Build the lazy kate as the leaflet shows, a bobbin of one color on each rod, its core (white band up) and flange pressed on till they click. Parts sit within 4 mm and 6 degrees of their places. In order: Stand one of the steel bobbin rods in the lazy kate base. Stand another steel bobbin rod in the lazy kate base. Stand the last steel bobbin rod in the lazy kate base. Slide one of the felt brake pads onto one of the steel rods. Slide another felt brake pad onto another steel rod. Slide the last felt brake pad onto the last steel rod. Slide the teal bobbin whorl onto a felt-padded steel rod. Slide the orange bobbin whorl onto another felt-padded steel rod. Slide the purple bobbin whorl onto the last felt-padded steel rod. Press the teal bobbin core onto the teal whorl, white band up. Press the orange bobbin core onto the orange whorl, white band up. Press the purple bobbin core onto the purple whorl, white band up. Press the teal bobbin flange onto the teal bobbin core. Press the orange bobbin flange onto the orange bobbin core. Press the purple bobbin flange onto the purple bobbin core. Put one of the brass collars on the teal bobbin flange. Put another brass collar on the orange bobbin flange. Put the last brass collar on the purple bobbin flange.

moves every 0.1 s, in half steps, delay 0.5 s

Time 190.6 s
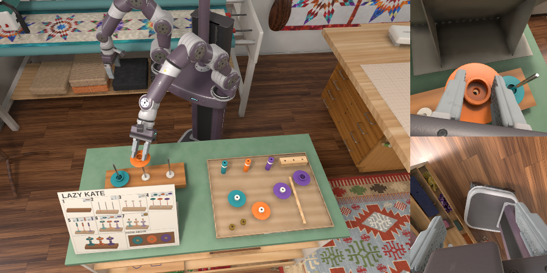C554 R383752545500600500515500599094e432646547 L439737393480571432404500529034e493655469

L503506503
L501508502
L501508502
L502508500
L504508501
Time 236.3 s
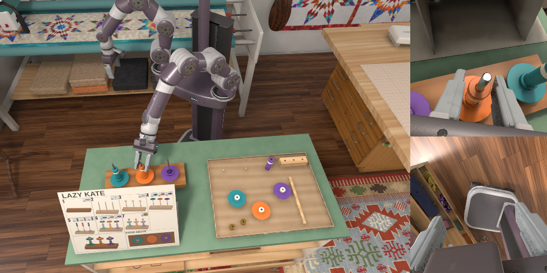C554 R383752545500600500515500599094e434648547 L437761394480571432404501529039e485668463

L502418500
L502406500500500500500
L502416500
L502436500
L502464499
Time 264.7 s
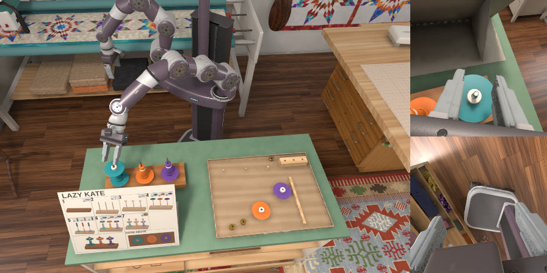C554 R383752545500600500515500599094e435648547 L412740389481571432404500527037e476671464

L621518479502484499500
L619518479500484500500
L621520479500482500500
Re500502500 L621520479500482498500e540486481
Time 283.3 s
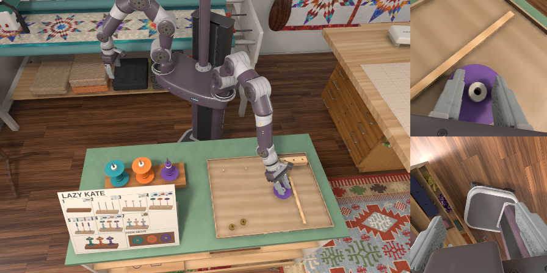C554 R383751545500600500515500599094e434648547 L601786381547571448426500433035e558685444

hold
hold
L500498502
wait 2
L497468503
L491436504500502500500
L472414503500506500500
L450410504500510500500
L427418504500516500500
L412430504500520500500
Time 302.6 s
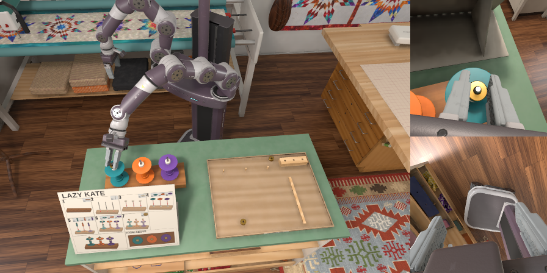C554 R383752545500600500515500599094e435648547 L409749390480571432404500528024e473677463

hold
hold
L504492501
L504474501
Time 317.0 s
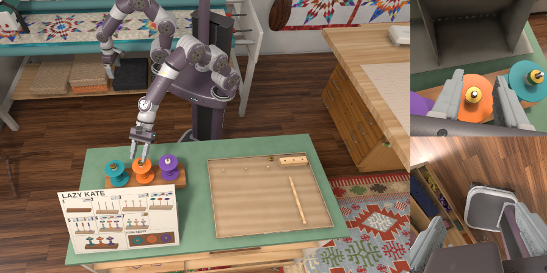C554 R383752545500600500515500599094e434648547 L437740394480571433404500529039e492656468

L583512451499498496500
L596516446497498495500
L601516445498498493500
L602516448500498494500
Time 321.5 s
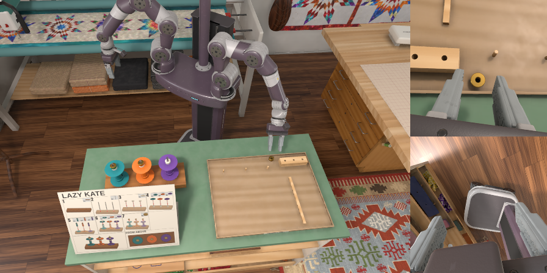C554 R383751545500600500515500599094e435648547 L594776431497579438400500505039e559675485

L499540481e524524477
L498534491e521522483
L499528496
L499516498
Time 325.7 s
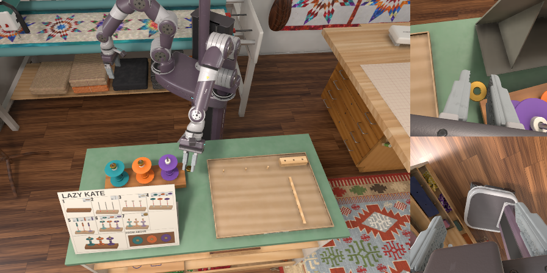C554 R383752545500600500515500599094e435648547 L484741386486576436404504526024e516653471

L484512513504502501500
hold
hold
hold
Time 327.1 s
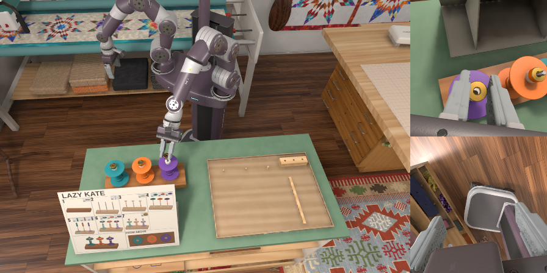C554 R383752545500600500515500599094e435648547 L466741397482579441404500529024e510651473

L501506502
L502508500
L502508500
L502508500
L502508500
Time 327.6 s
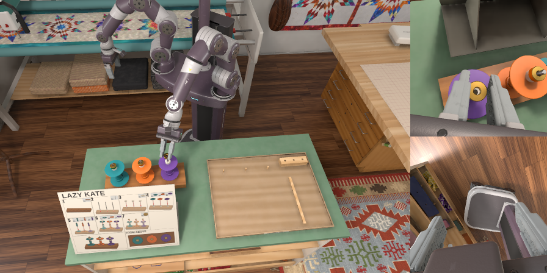C554 R383752545500600500515500599094e435648547 L466742398482579441404500529024e509651473

hold
hold
hold
hold
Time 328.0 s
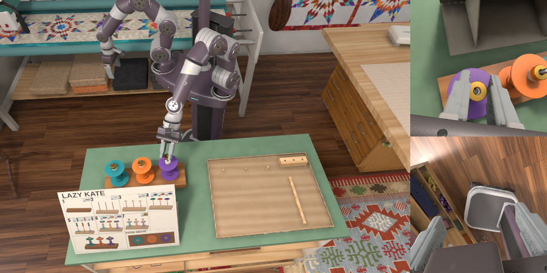C554 R383752545500600500515500599094e435648547 L465744398482579441404500529024e509653473

L502512499
L501524496
L500526498
L500520500
L501512502
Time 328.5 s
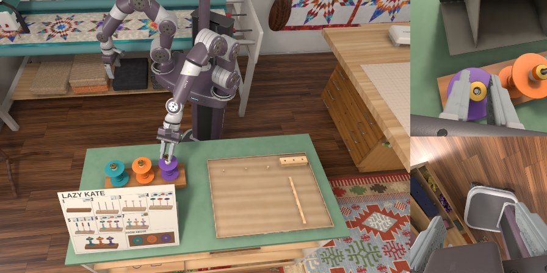C554 R383752545500600500515500599094e435648547 L466744398482579441404500529024e509653473

hold
hold
hold
L500500498500500500500
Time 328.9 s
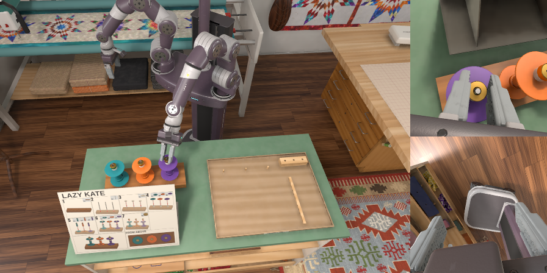C554 R383752545500600500515500599094e435648547 L465749397483579441404500529024e508657471

hold
hold
L502500500
L502498500
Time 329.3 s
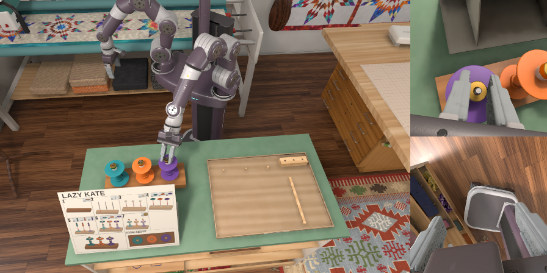C554 R383752545500600500515500599094e435648547 L466749397482578440404500529024e508657472

hold
hold
hold
L502498500500500500515
hold
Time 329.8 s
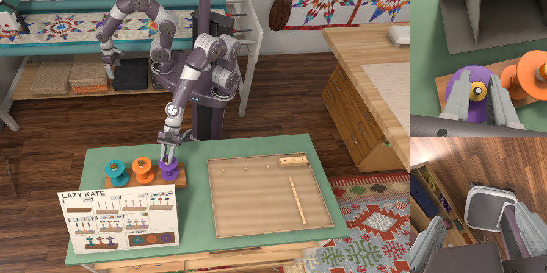C554 R383752545500600500515500599094e435648547 L465749397482578440404500529024e508657472

hold
L502500500
hold
L502484500
L502460500
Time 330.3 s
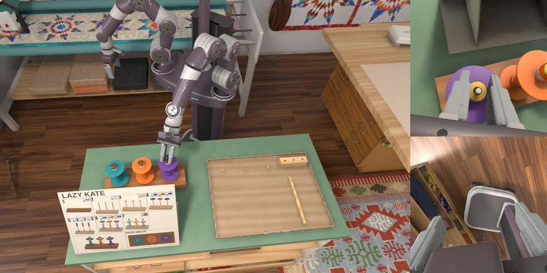C554 R383752545500600500515500599094e435648547 L465749397482578440404500529039e508657472

L501436511
L498418522
L496412532
L493418537
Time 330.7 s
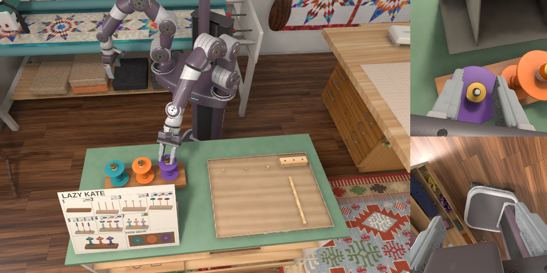C554 R383752545500600500515500599094e435648547 L465748397482578440404500529039e508656472

L493432535502500500500
L495450528
L497470518
L500486508
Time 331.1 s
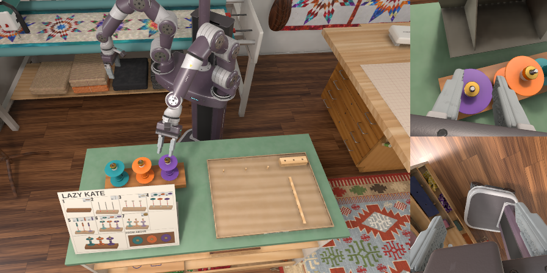C554 R383752545500600500515500599094e435648547 L465733401482578440404500529039e512646478

hold
hold
hold
hold
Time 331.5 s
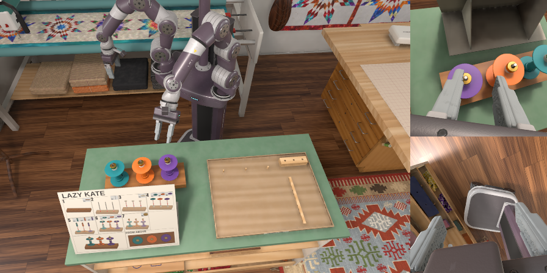C554 R383752545500600500515500599094e435648547 L463722407482579441404500529039e516642484

hold
hold
hold
hold
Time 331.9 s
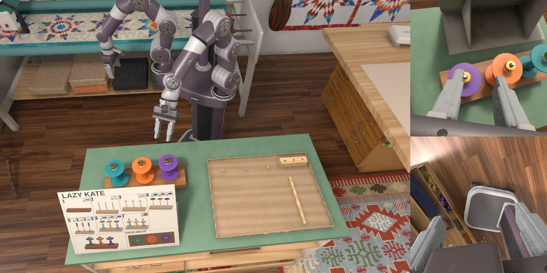C554 R383752545500600500515500599094e435648547 L463721407482579441404500529039e516641484

hold
hold
hold
hold
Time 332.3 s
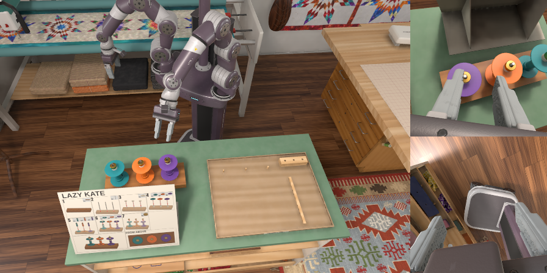C554 R383752545500600500515500599094e435648547 L463721407482579441404500529039e516641484

hold
hold
hold
hold
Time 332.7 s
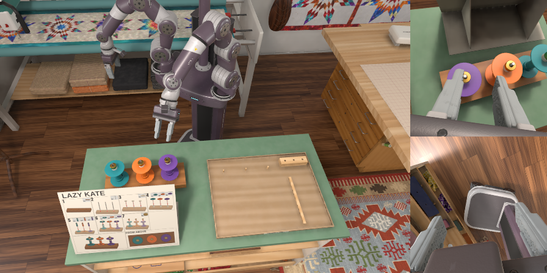C554 R383752545500600500515500599094e435648547 L463721407482579441404500529039e516641484

done
